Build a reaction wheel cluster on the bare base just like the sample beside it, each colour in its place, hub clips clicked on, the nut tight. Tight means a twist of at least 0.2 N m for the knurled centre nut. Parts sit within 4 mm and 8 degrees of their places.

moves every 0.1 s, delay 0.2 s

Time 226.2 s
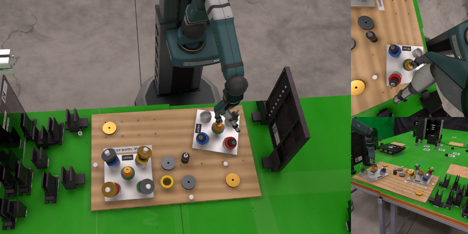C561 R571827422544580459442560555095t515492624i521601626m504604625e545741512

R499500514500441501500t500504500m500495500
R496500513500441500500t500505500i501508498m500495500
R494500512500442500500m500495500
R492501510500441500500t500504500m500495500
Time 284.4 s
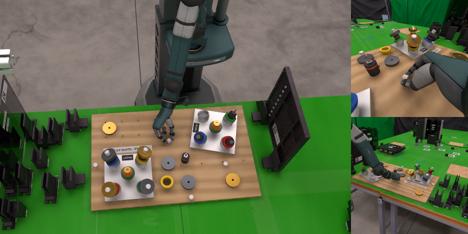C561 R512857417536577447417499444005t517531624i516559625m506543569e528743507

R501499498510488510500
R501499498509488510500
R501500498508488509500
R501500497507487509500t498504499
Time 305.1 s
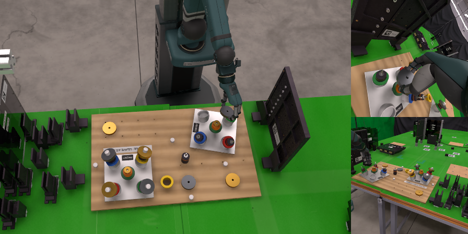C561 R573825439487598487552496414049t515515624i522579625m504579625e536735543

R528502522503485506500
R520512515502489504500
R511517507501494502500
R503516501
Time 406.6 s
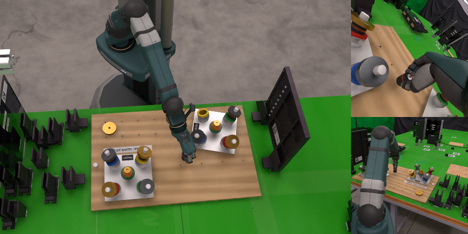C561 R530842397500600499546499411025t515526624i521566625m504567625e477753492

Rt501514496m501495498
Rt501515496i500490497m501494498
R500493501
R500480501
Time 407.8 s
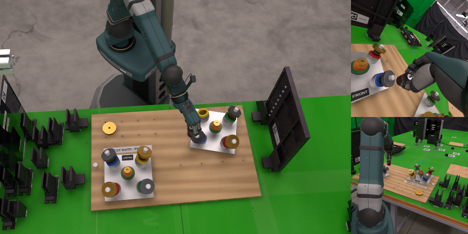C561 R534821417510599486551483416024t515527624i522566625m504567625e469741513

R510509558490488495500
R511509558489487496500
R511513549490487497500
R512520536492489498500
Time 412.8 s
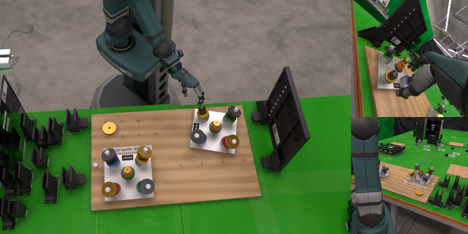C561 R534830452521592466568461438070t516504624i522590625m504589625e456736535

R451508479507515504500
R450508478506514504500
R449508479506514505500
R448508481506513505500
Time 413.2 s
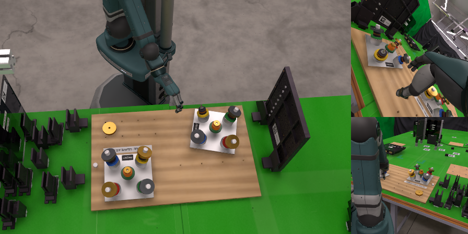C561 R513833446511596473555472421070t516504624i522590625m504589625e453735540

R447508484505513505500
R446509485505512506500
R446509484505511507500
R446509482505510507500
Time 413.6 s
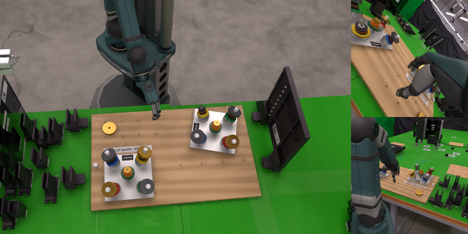C561 R495836441502598479542480411070t516504624i522590625m504589625e453736541

R447508482504509507500
R447508482504508507500
R447508482504507507500
R452512484503506506500
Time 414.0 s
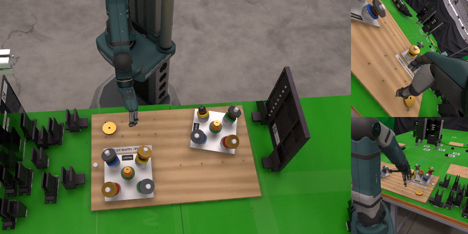C561 R473839435491599488530491405070t516504624i522590625m504589625e454735537

R462518488502504505500
R475521493502502504500
R487519496
R494513499
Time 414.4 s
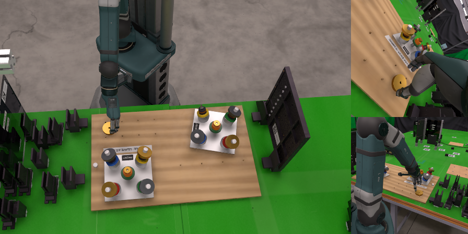C561 R453846430482598495522499402070t516504624i522590625m504589625e454736528

hold
hold
hold
hold
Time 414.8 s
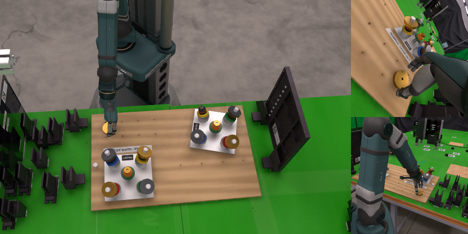C561 R451850429481598495522499402070t516504624i522590625m504589625e453737523

hold
R500508500
R501515500
R501516500
R500511500
R500506500
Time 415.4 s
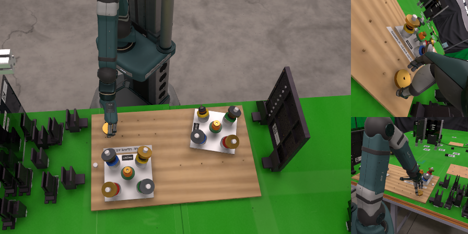C561 R451853429481598495522499402070t516504624i522590625m504589625e453737520

hold
hold
Rt500505500i500495500m500495500
hold
Rm500495500
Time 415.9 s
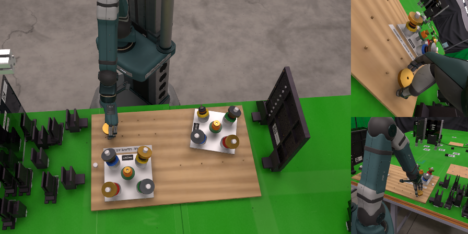C561 R451856429481598495522499402070t516504624i521589625m504589625e453738517

Rt500505500i500495500m500495500
Ri500495500m500495500
Rt500505500i500495500m500495500
Rt500505500i500495500m500495500
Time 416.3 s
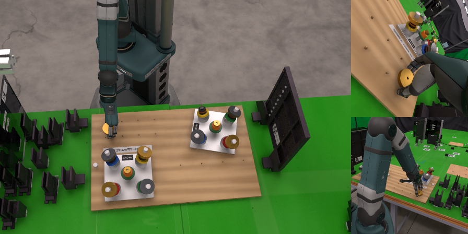C561 R451856429481598495522499402062t515508624i521586625m504583625e453738517

Ri500495500m499500500
Rt500504500i500495500m500501500
Rt500499500i500495500
Rt500499500i500495500
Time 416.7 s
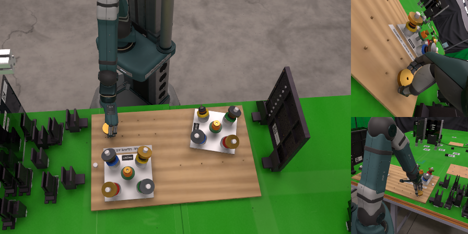C561 R451856429481598495522499402054t515512624i521582625m504580625e453738517

Ri500495500
Rt500505500i500498500m500498500
Rt501512499i500494499m500496499
Rt501519498i500489499m500494499
Rt501519497i500489499m500494499
Rt501519497i500488499m500492499
Rm500491499
R500501501i500488498
R499497501
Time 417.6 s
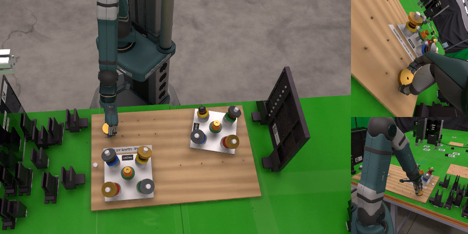C561 R451856429481598494521499402048t515515624i521578625m504579625e453738517

R499490501
R500480500
R500475500
R500481500
hold
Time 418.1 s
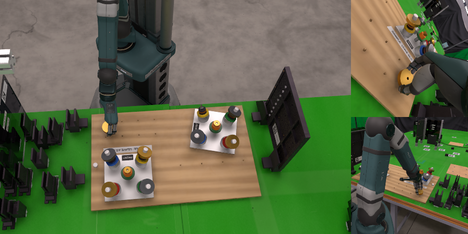C561 R451853429481598495522499402048t515515624i521577625m504579626e453737521

hold
hold
R500487500
R503475501499500499500
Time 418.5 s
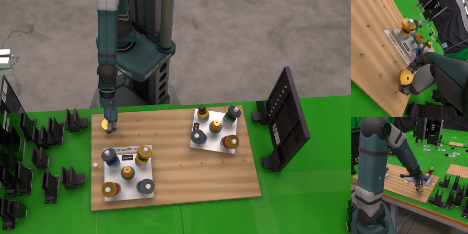C561 R451848429481598495522499402048t515515624i521577625m504579626e453736525

R518473508497498498500
R535478514496495497500
R546484517495492496500
R551489518494490495500
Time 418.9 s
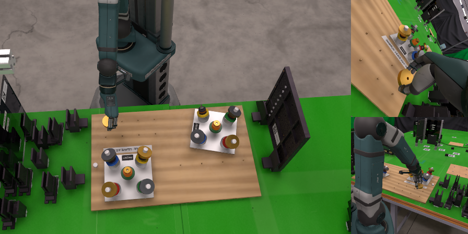C561 R453841430482598494522498402048t515515624i521577625m504579626e454736532

R554491516493489495500
R556492513493488495500
R558492511493486496500
R558492512493485496500
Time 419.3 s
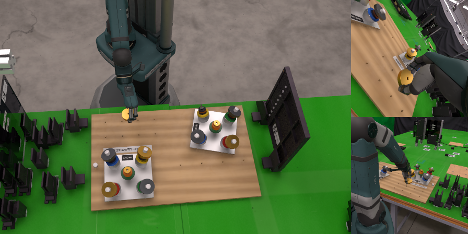C561 R475834436490598482536486408048t515515624i521577625m504579626e453736542

R557492515493484497500
R556493518493483498500
R554493521492483498500
R552492523492483498500
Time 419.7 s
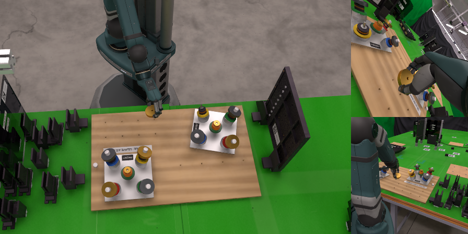C561 R499831439499595470554475419048t515515624i521577625m504579626e452736542

R549492526492482500500
R546492528491482500500
R544493527491483500500
R543495525491484501500
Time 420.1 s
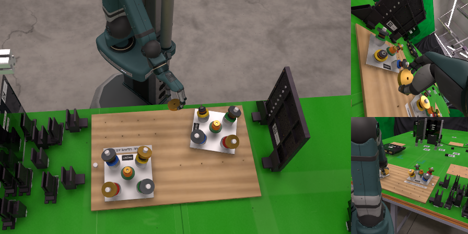C561 R520828447508591460572467439048t515515624i521577625m504579626e452736541

R540503516493486501500
R533512508495490501500
R522516502497495500500
R512514498
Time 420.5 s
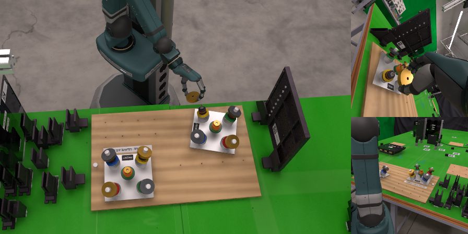C561 R538826455516586451584462461048t515515624i521577625m504578626e455735537

R504508499
hold
R500500501
hold
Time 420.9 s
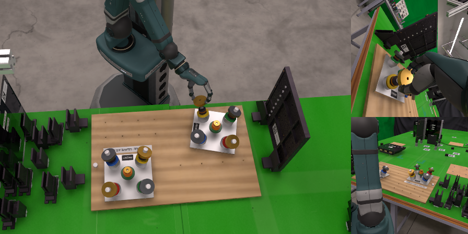C561 R544832454517585450586462466048t515515624i521577625m504578626e461736531

hold
hold
hold
R500500500498499501500
R500501499496498502500t500519497i499489499m501492498
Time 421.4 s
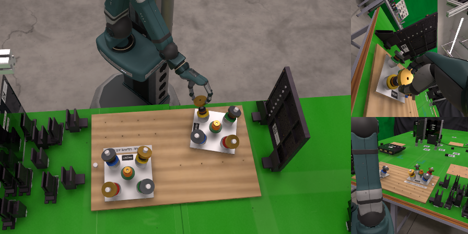C561 R544832454518585450586462466048t515515624i521577625m504578626e462736531

R501503498
R501504498
R501504499
R501503499
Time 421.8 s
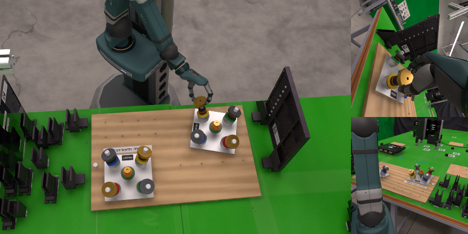C561 R545833454517583447587462469048t515515624i521577625m504578626e463736530

R502504499
R502506498
R502507497
R502507497
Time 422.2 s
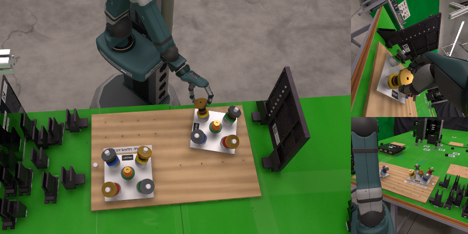C561 R545835453517583447587462469048t515515624i521577626m504578626e465737528

R502506498
R501504499
R500502499
hold
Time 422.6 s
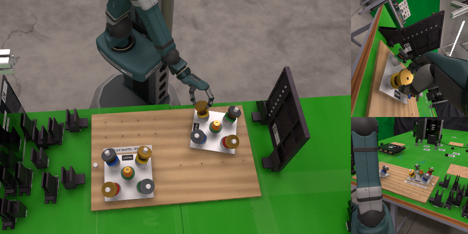C561 R546838452517583447587462469048t515515625i521577626m504578626e468738525

R500499500
hold
R500500500t501515498i499492499m501494498
Rt500505500i500497500m500498500
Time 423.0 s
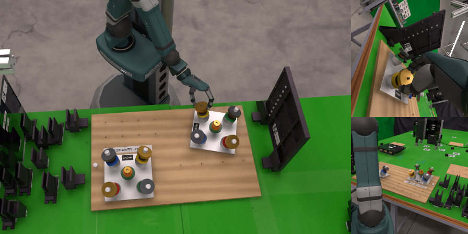C561 R546839451517583447587462469048t515515625i521577626m504578626e468738524

Rt500499500i500501500m500501500
Rt500497500i500503500m500503500
Rt500495500i500505500m500505500
Rt500490500i500512500m500511500
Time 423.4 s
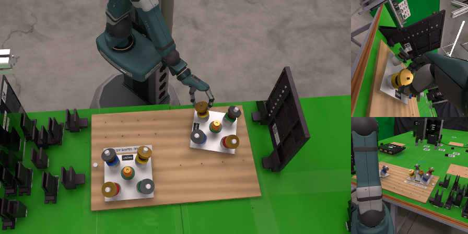C561 R546839451517583447587462469051t515513625i521578626m504579626e468738524

Rt500492500i500509500m500508500
Rt500496500m500504500
R499498501
R496489504t500501500
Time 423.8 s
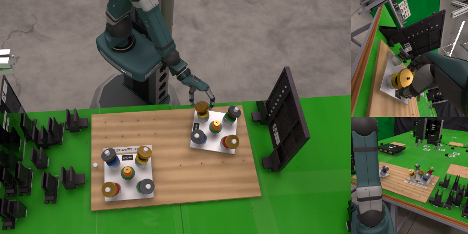C561 R546839451517583447587462469069t515504625i521588626m504589626e468738524

R492479506
R482478500502505498500i500499500
R473482490505510495500
R469490482507513494500
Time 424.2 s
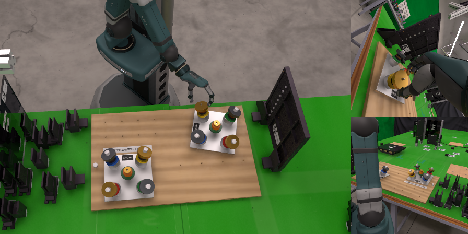C561 R544833453517583447587462468069t515505625i521589626m504589626e464737528

R467496478508515494500
R466499475508516494500
R465499474508516494500
R464499474508516494500
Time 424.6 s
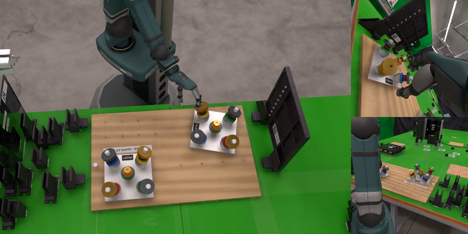C561 R531830446515587453574458447068t515505625i521588626m504588626e457736534

R463499473508516495500
R462499471508516496500
R461499470508517496500
R459499470508517496500
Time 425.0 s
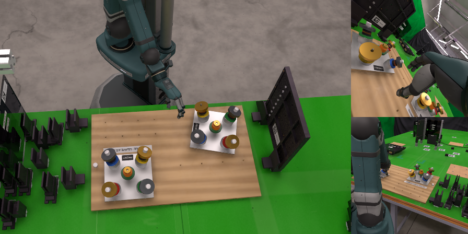C561 R515829436513591460555460427068t515505625i521588626m504588626e456736534

R457499469508517497500
R455499468508516498500
R453500466508516499500
R452499466508516499500
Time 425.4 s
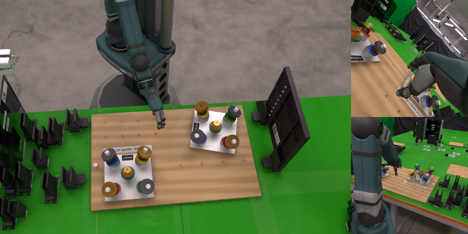C561 R498829425510595469533467411068t515505625i521588626m504588626e456736532

R452499465508515500500
R452499465508513501500
R451500465508512501500
R451500466507511501500
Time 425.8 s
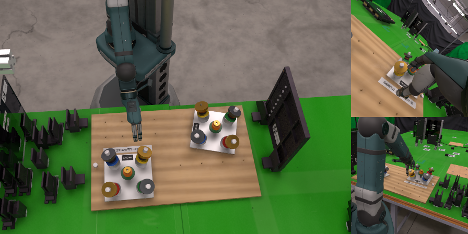C561 R479829412507598479512479403068t515505625i521588626m504588626e456736525

R451500467507510502500
R451501467507508502500
R453506467506507503500
R458518471505505503500
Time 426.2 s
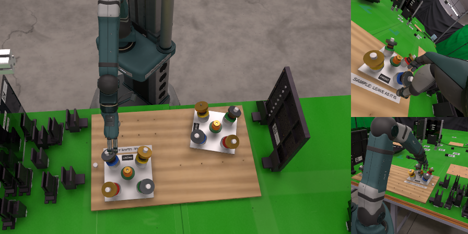C561 R459829399503599491496491401068t515505625i521588626m504588626e454739513

R464530476504504502500
R476537484503502501500
R487538492501501501500
R494530497
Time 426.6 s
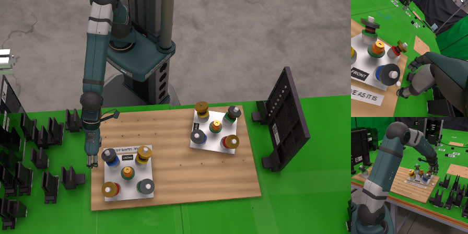C561 R442838388501600498489499401068t515505625i521588626m504588626e450745498

R497520500
R499510501
hold
hold
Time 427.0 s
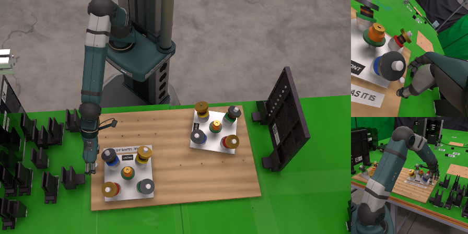C561 R440850387500600499489499401068t515505625i521588626m504588626e449750491

R500500500
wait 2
R500507500t500510500i500489500m500488500
R501514500
R501515500t500510499i500490499m500488499
R500511500t500509499i500489499m500494499
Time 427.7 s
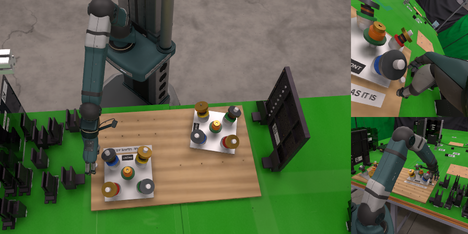C561 R440851387500600499489499401065t515506625i521586626m504586626e448750490

R500506501t500510500i500495500m500494500
Rt500508500i500496500m500495500
R500500500t500503500i500497500m500495500
Rt500499500i500499500m500499500
